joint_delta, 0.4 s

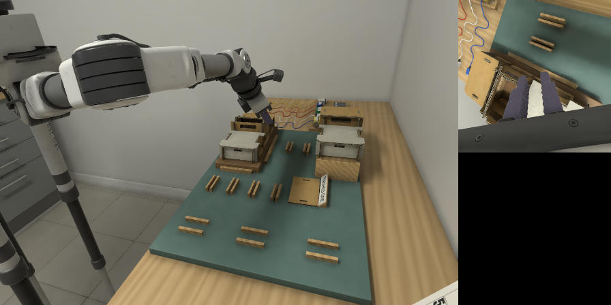R joints 49 104 -95 112 -93 48 58, 788 144 156, 42 39 -82, 25 -92 -31, 18. Torso joints 648. Base. Camera 642 -669 481, 3 88 -47, 100 -6 -7

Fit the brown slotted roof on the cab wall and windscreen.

R529444505422595515148500 B500500500
